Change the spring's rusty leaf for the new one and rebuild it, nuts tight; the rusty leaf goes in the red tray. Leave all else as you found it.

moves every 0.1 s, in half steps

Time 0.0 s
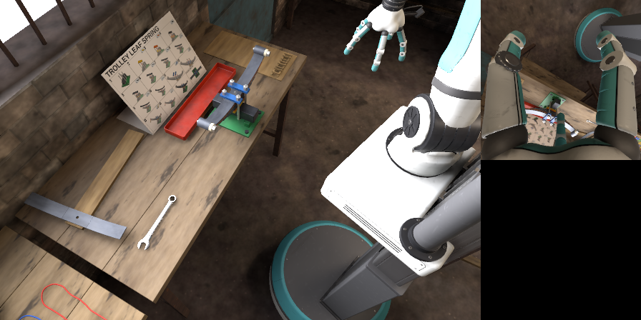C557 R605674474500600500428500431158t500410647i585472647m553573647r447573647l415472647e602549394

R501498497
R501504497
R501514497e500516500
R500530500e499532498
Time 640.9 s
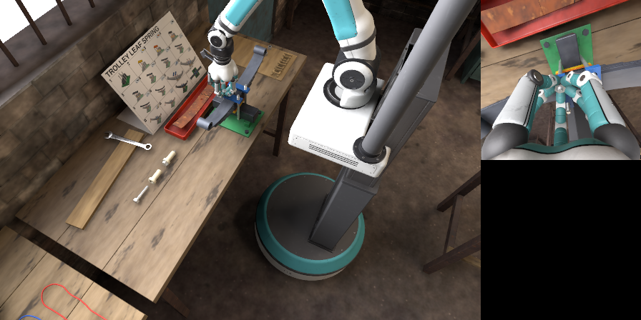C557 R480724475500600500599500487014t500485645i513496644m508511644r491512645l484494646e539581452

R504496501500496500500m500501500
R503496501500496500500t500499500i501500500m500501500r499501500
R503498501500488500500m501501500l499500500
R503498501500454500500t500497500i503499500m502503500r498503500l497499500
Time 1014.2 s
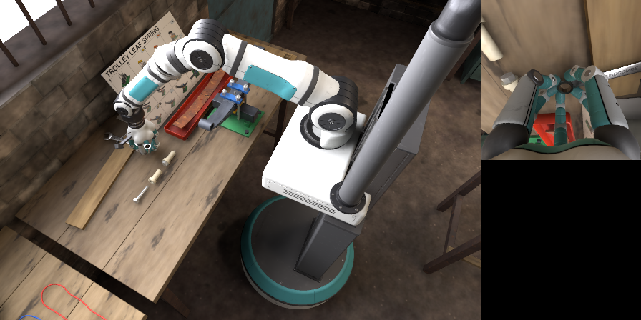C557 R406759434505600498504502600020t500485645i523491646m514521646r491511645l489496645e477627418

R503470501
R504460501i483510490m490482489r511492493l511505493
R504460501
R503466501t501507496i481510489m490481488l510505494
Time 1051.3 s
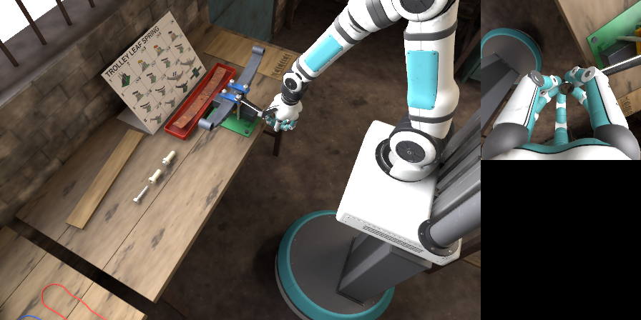C557 R530726436489599509542496591020t500487644i522494645m514523646r491513645l489498645e579577396

R507498508501490502500t501505497
R507498508t501506497
R504498505501498502500t501506497l507505495
Rt501506497
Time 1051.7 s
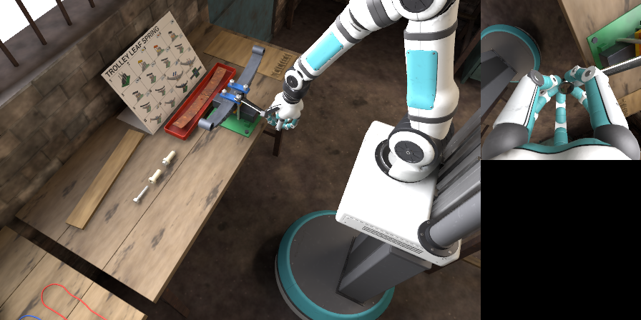C557 R531726437488599509537497593020t500486645i522493646m514522646r491511645l489496645e579577397

Rt501506497r518489488
Rt501506497
Rt501506497
Rt501506497
R510498499t501506497
R523496492t501506497
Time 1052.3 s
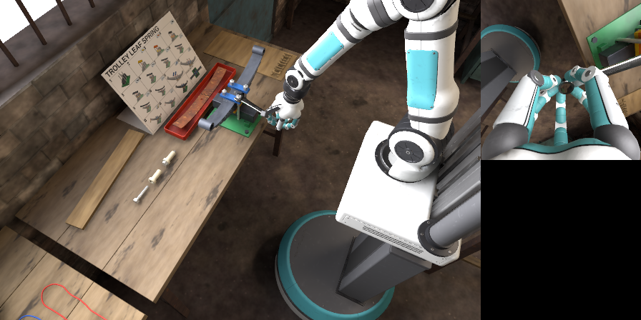C557 R532726437487599509537497593020t500486645i523493646m514521646r492511645l489497645e580577397

R537490483t501506497
R544482481500500500500t501506496
R542464481t501506496l506506496
R530436488t501506496
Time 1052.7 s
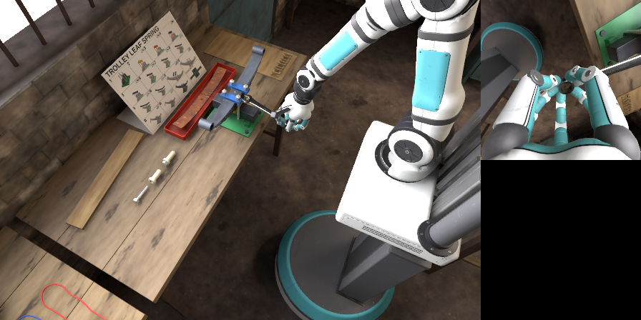C557 R540722434488599508537497593019t500486644i523493646m514521646r492511645l489497645e587574391

R504418488500494500500t501506497
R475418483500484500500t501506497
R447436476500474500500t501506497
R426460468500464500500t501506497
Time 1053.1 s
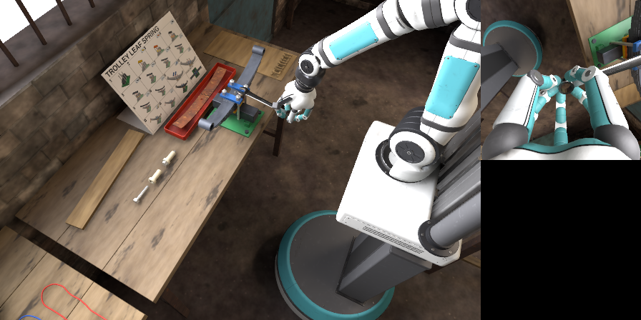C557 R535706429487599507526496596020t500486644i523493646m514521646r492511645l489497645e598570380

R413480462499458498500t501506497
R411492461499458498500t501506497
R411498461498456501500t501506497
R412498458498456501500t501506497
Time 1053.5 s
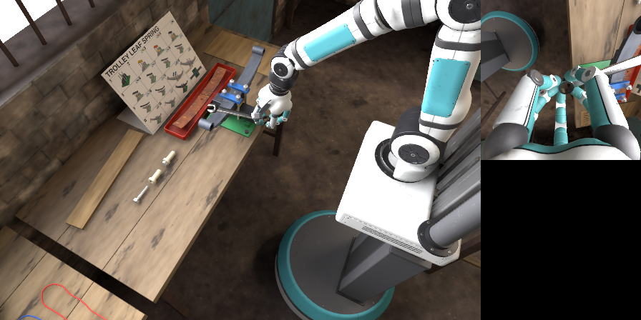C557 R516703421488599503494497600020t500486644i523493646m514521646r492511645l489497645e589572383

R412498458498456501500t501506497
R412498460501456502500t501506497
R412498460501456502500t502506497
R412498458498458501500t502506497
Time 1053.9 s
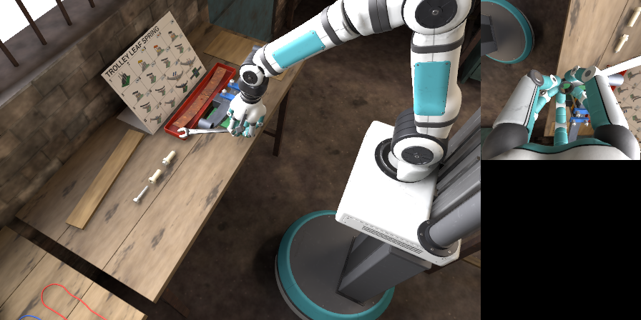C557 R496703412488599499462497592020t500486644i523493646m514521646r492511645l489497645e577576385

R412498460498458501500t502506497
R412498460501456502500t502506497
R414496459501456502500t502506497r517489489
R414496459498458501500t502506497
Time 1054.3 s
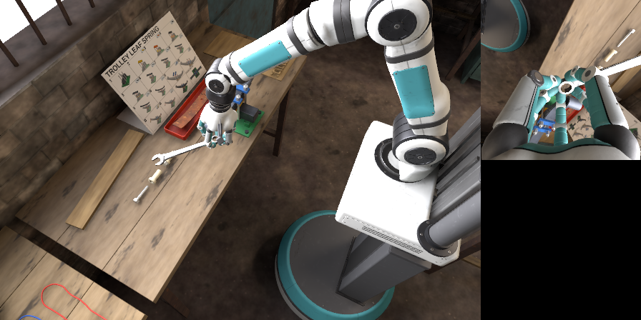C557 R476703402491599496434497575019t500486644i523493646m514521646r492511645l489497645e563582385

R414496459498458501500t502506497
R414498459500456500500t502507496
R414500459501456502500t502507496
R415502461501458502500t502506496
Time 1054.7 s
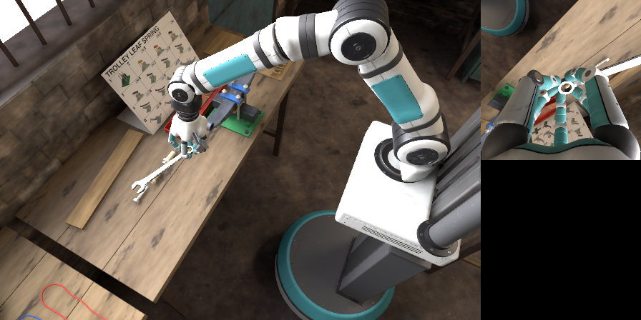C557 R456703393494600493413498549019t500486644i523493646m514521646r492511645l489497645e548592383

R418512463501460502500t502506497
R422530463501462502500t502506497
R435552469498468501500t502506497
R452572478498476501500t502507497
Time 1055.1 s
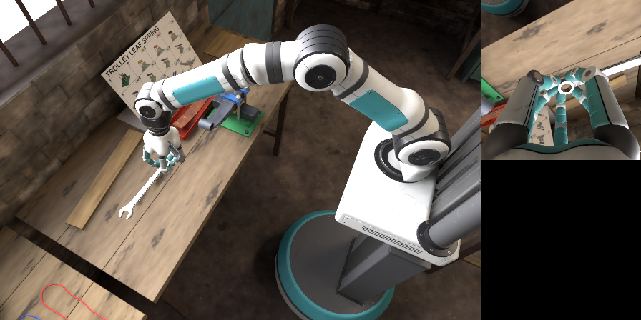C557 R438711385497600492402499522019t500486644i523493646m514521646r491511645l489497645e534607381

R471586489499484503500t502507497
R488592496t502506496
R499594498499498503500t502506496
R503594501t502506496
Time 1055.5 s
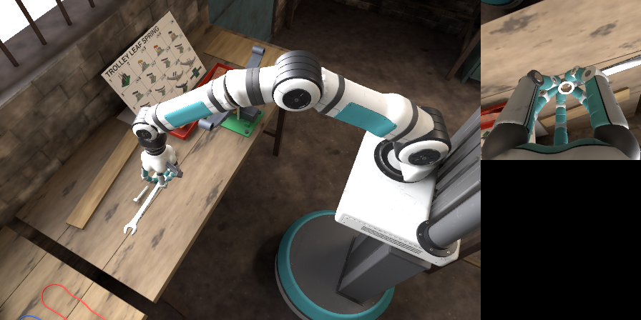C557 R434731383498600492401499514019t500486644i523493646m514521646r492511645l489497645e526621381

R503594501t502506497l507505496
R503592501t502506497
R503578501t502506497
R503554501t502507497
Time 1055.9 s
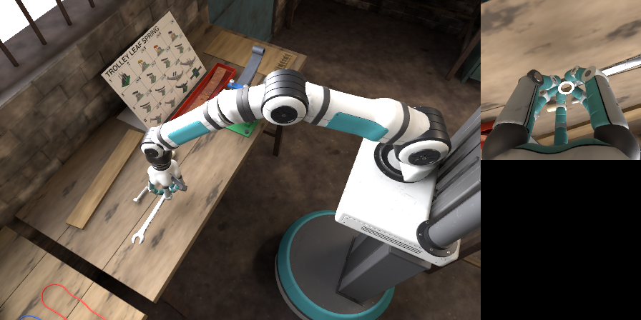C557 R434752383498600492401499514019t500486644i523493646m514521646r492511645l489497645e521633381

R503528501t502507497
R504508501t502507496
Rt502507496
Rt502507496
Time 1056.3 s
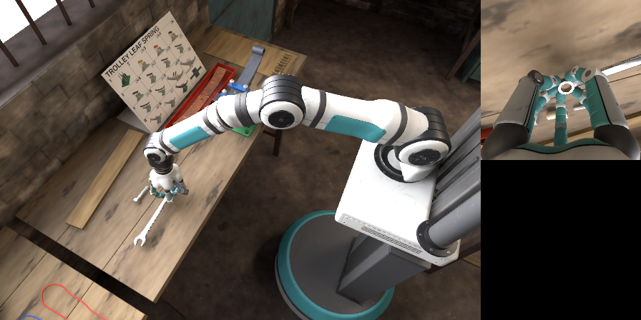C557 R434756383497600492401498514019t500487644i523493646m514521646r492511645l489497645e521636381

Rt502506496l507506495
Rt502506496
Rt502506496
Rt502506497
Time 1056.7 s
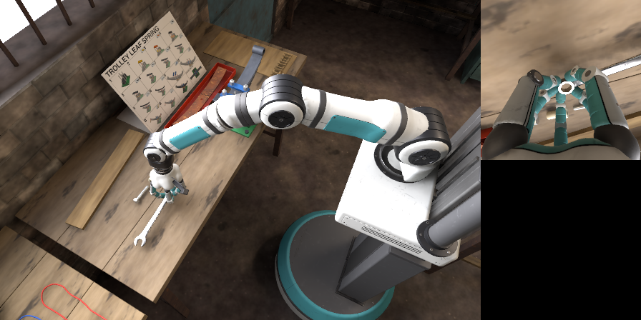C557 R434756383497600492401498514019t500486644i523493646m514521646r492511645l489497645e521636381

Rt502506497
R503496503t502506497
Rt502507497
R503496501t502507497
Rt502507497
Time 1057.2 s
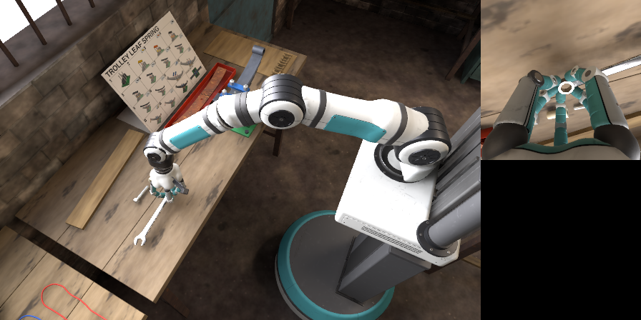C557 R434756384497600492401498514019t500486645i523493646m514521646r492511645l489497645e521636381

Rt502506496
R504498499t502507496
R507510496497498503500t502506496
R509520490498498505500t502506497
R508524493t502506497
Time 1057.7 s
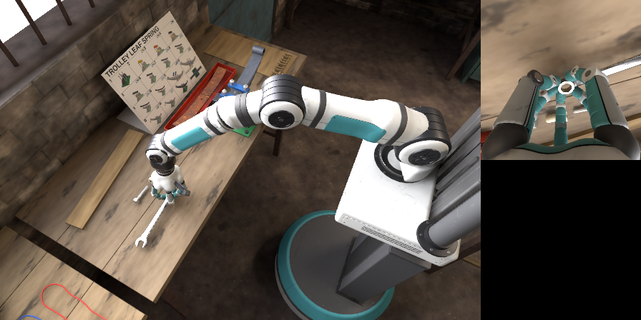C557 R435758382496600491401497513019t500486644i523493646m514521646r492511645l489497645e520636381

R505520496t502506497
R502510499t502507497
R503500501t502507497i475515482
Rt502507497m487473481
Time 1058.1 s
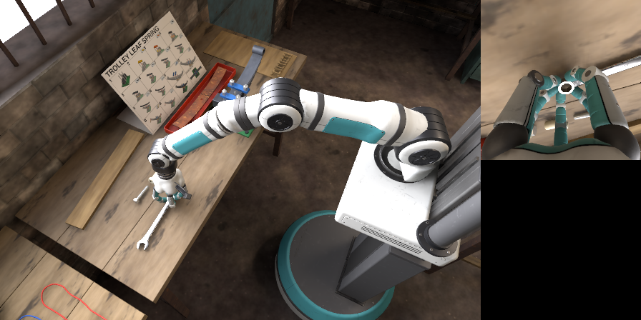C557 R435762382495600491401497513019t500487645i523493646m514521646r492511645l489497645e520638381

Rt502507496
Rt502507496
R502496499498498501500t502507496
Rt502507496
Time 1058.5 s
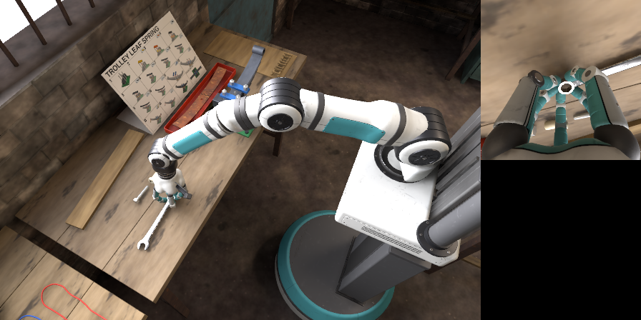C557 R435761382495599491401497513019t500487645i523493646m514521646r492511645l489497645e520638381

Rt502507496
R503498501t501505497i481512487m489479487r513492492l505504497
Rt500502499i493504496m496492496r505497497l502501499
Rt500499500i500500501m501500500r500501500l499500500
Ri500500499
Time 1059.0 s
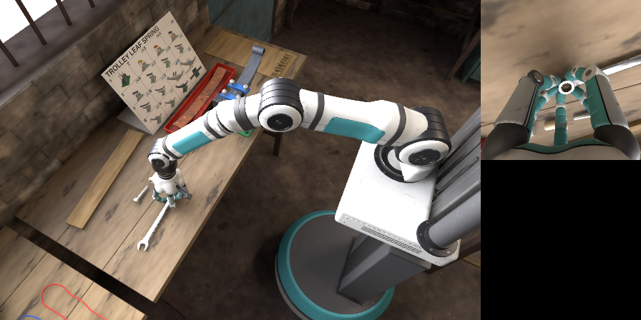C557 R435762382495599491401497513021t500486645i524492646m515522646r491512645l489496645e520638381

R503496501t500499500i500500499m500500499r500501500l499500500
R503494501t500499500i500501499r499501500l499500500
Rt500497500i502500499m501501499r498503500l497499500
R504494501t500490501i506499500m504505500r494509501l491497501
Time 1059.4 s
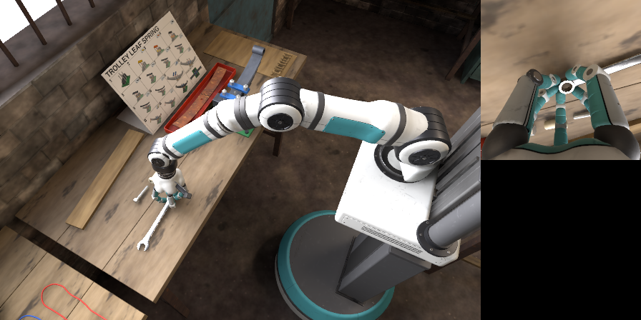C557 R435761382495599490401497513025t500484645i526491646m516524646r490513645l487496645e520638381

R504492501t500487501i511497500m508509500r492511501l485495501
Rt500488501i508497501m506507501r493510501l486495501
Ri504499501m503503501r496506501
Ri499500501m500499501
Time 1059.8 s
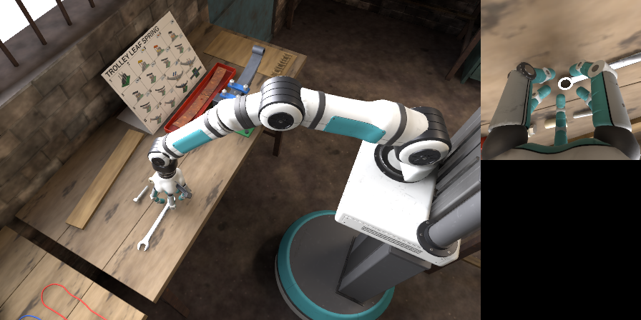C557 R435761382495599490401497513049t500470646i535489647m522531646r482524646l473491646e520637381

Ri498501500m499498500
R503494501i497501500m498497500l499500500
R503482501l499500500
R503468501502500499500i497501500m498497500
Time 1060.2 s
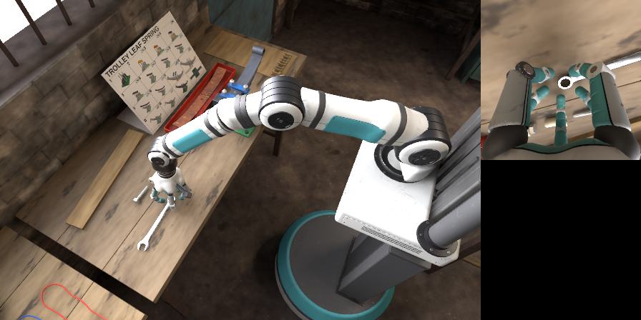C557 R435759382495599490401497513048t500470646i532490647m521529647r482524646l471491646e520636381

R503450501508500497500
R502438499513500494500m498497500
R502444499513500494500
R502460499509502495500i499500500
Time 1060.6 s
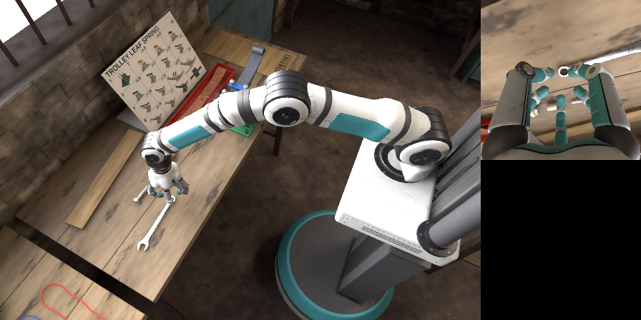C557 R435748382499600498401499512046t500470646i530490647m519526647r482525646l471491646e522630378

R503478501
hold
hold
hold
Rt500497501i504499501m502502501r498503501l496498502
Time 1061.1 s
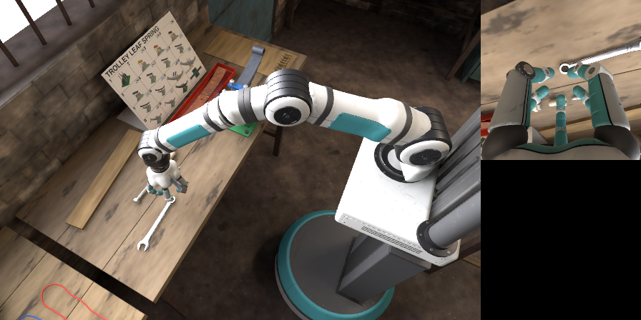C557 R435745382500600499401500513045t500470646i529490647m518525647r482525646l471491646e522629378

Rt500483505i525492505m510514504r490514504l483494504
Rt500463506i554483500m522531505r477531505l444482500
Rt500452501i572477485m529540500r473538501l434479491
Rt500458496i561480477m524533496r474535496l443482485
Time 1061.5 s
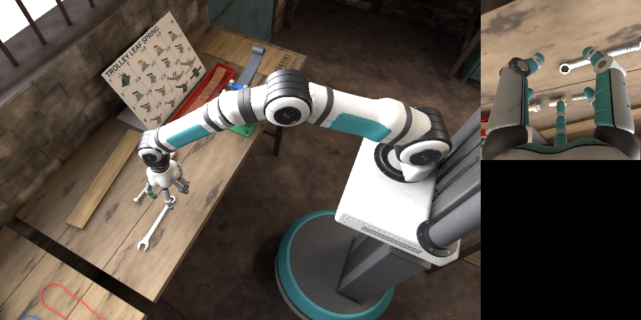C557 R435746382500600499401500513111t500436652i576476650m537551652r463550652l426476651e522629378

Rt500474494m516522494r484522494l469490485
Rl485495490
Ri505498496l491497493
Rl491497492
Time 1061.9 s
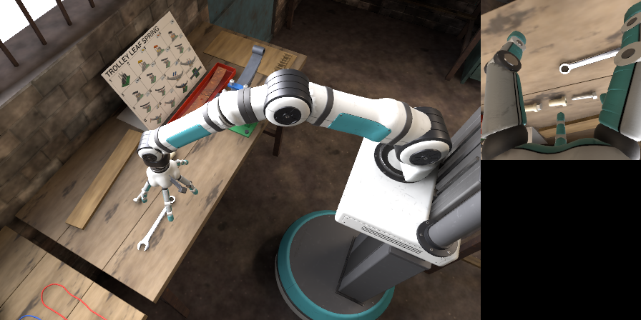C557 R435746382500600499401500513158t500410647i612463629m552572647r448572646l393465635e522629378

hold
R502488499t500507500m498497500r503497500
R502474499t500510500m496494500r505494500
R504452501t500512500m494492500r506492500
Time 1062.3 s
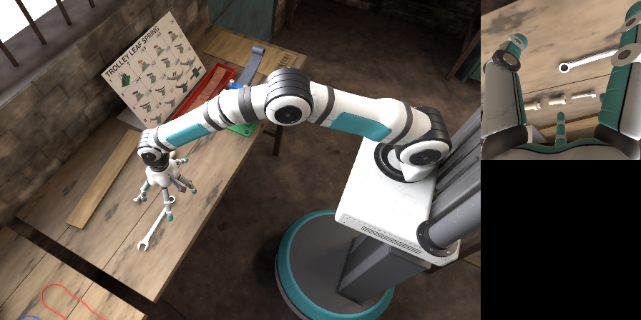C557 R435743382500600499401500513154t500416647i612463629m550570647r450569647l391465632e523628378

R505432502t500510500m494491500r506491500
R506414504t500507500m494491500r506491500
R506404506t500505500m494491500r506491500
R516404516500504500500t500504500m493491500r507491500
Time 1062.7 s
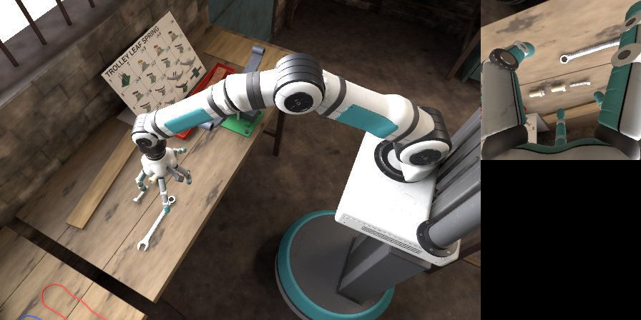C557 R435726383499600499401500513130t500426647i612463629m543559647r458558647l391465632e527617378

R529410530500510500500t500505500m493491500r507491500
R541424545499516498500t500507500m493491500r507490500
R552444560499520498500t500508500m493490500r507490500
R560466570500522500500t500508500m493490500r507490500
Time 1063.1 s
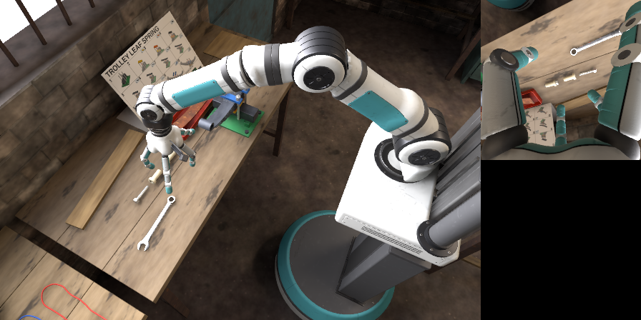C557 R444710392500600499403500524107t500434647i612463629m535548647r466547646l391465632e536604382

R566482575500524500500t500508500m493490500r507490500
R564490571501524497500t500508500m493491500r507490500
R559494567501522497500t500508500m493491500r507490500
R548496555500518500500t500509500m493490500r507490500
